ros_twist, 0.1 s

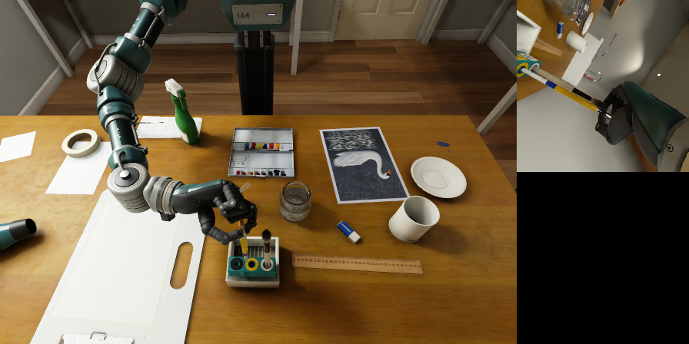R 704 4 250, 76 64 -8, -64 77 5, 0, tips 18 37 106, 19 54 108, 7 45 63, -10 43 56, -22 42 51. Base. Camera 893 38 685, -60 -3 -80, -1 100 -3

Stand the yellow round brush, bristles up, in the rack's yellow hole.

twist: {linear: {x: 0.007, y: 0.016, z: -0.003}, angular: {x: 0.05, y: -0.04, z: 0.00}}
gripper: {position: 0.000}
thumb: {thumb_x: 0.000, thumb_y: 0.000, thumb_z: 0.000}
index: {index_x: 0.000, index_y: 0.000, index_z: 0.000}
middle: {middle_x: 0.000, middle_y: 0.000, middle_z: 0.000}
ring: {ring_x: 0.000, ring_y: 0.000, ring_z: 0.000}
little: {little_x: 0.000, little_y: 0.000, little_z: 0.000}
cmd_vel: {linear: {x: 0.000, y: 0.000}, angular: {z: 0.00}}
